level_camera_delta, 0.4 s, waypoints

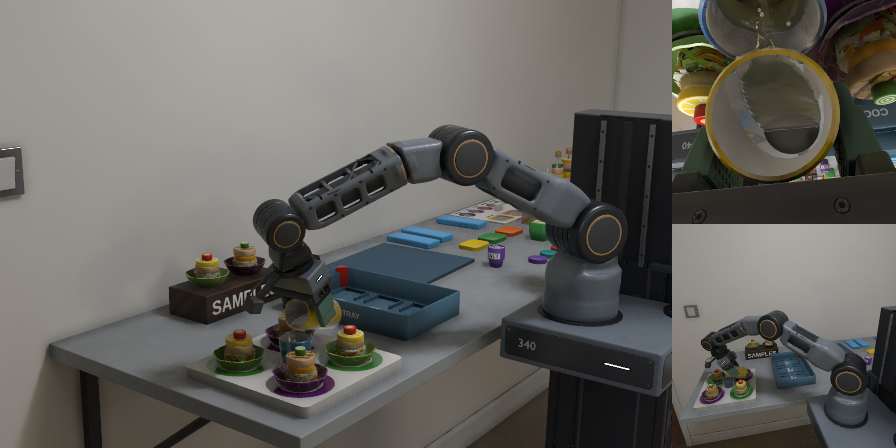R -39 510 1492, 27 90 34, -79 1 61, 55. Base. Camera 609, 0 23 97, 100 -1 0

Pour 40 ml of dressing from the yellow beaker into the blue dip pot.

R500500501482500514492 B500500500
